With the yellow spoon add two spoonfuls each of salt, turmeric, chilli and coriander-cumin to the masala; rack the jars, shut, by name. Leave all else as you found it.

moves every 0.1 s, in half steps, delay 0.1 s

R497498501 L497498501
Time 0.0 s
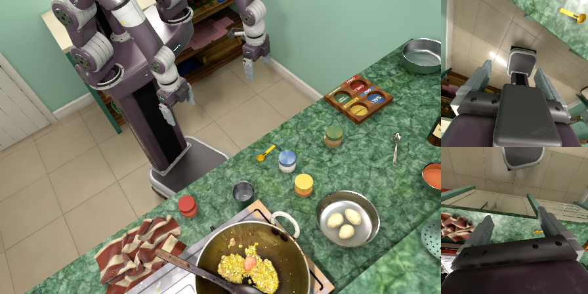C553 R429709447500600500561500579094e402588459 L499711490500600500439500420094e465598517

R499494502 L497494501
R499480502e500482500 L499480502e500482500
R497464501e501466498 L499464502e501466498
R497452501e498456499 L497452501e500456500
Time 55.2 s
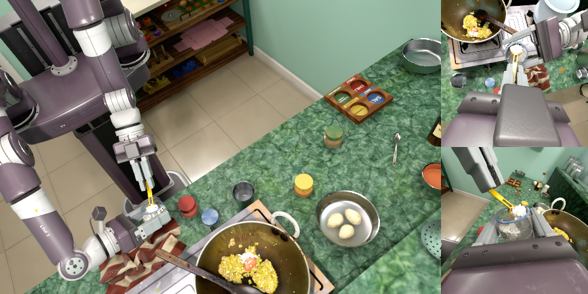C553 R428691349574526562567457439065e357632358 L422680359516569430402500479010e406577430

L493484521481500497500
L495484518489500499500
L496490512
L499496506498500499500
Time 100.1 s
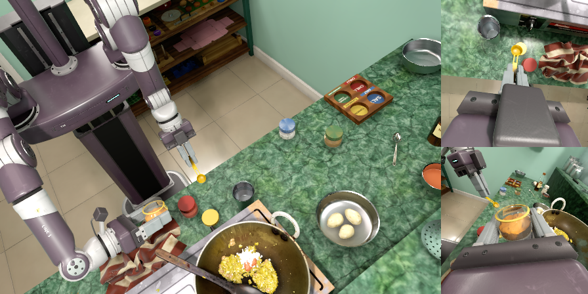C553 R428691348574526563567458439063e357634358 L441709395523589461413500450010e423592426

L462410445519520510500
L458410443509520505500
L454410443504518502500
L452410442502518501500
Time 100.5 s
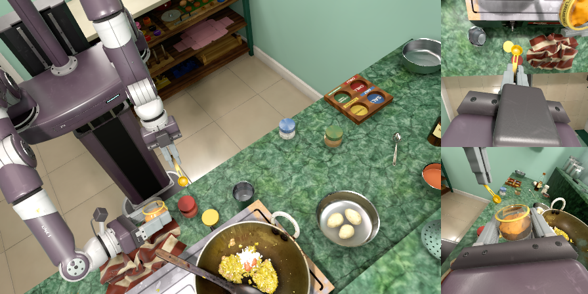C553 R428691348574526563567458439063e357634358 L432687381512594469407500464010e412573433

L450410441500518500500
L452414442499516502500
L461428447504514502500
L471450453508512502500
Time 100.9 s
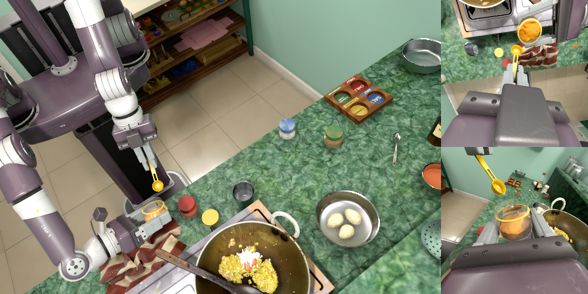C553 R428691348574526562567458439063e357634358 L423670368508595469403501476010e406568436

L486482463512506504500
L498506474513502505500
L502510488510500503500
hold
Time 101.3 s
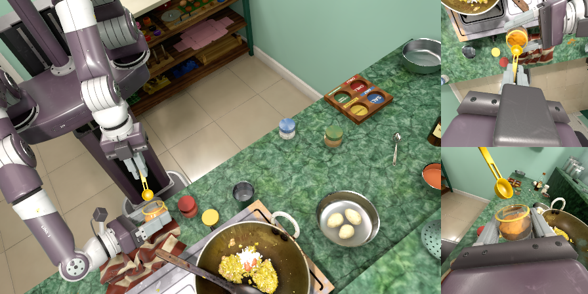C553 R428691348574526562567458439063e357634358 L422669361505597478402500478010e406571429

hold
hold
hold
L503504495508500502500
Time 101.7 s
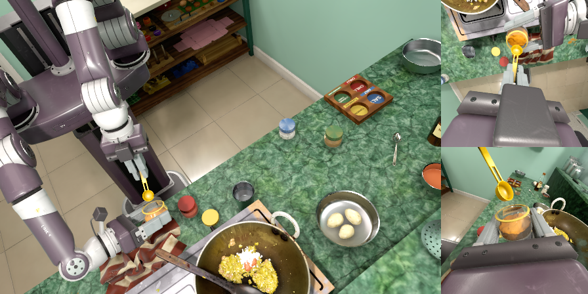C553 R428691349574526562567458439063e357634358 L422669362505597477402500478010e406571430

L504512488514500503500
L503522481515500501500
L501528478512502502500
L498530478510502503500
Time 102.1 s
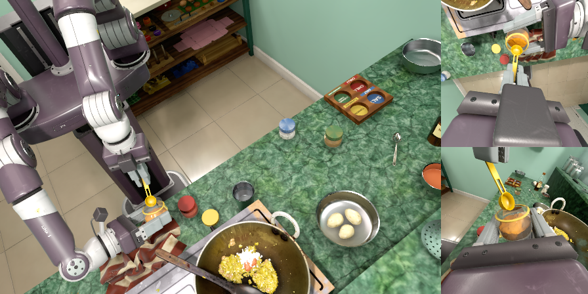C553 R428691348574526562567458439063e357634358 L422674357503599489402500479010e408577421

L498528483
L499518490500500500500
L500508496
L501502494
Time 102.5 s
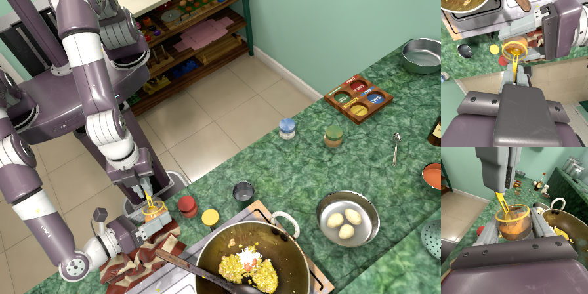C553 R428691348574526562567458439063e357634358 L422678354502600491402500479010e409581416

L500500491
L501498489498500499500
L502494488496500498500
L504492488
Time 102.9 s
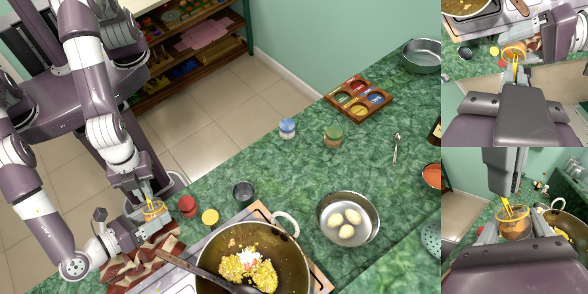C553 R428691348574526562567458439063e357634358 L423678352502599490402500479010e409583415

L505490491
L506490494
L505490498
L504490502500498500500
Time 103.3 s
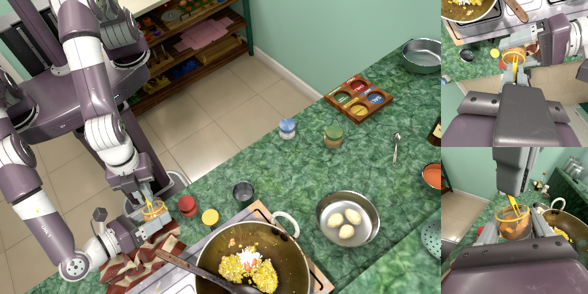C553 R428691348574526562567458439063e357634358 L424676350503599490402500479010e409583414

L502488505502498501500
L501488512
L498488512
L497488514496500500500
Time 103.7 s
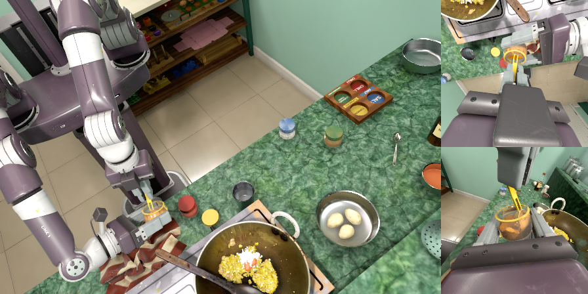C553 R428691348574526562567458439063e357634358 L424674351502600490402500478010e409582416

L498488517488500498500
L497494523472500494500
L494504528457500491500
L494512533445500488500
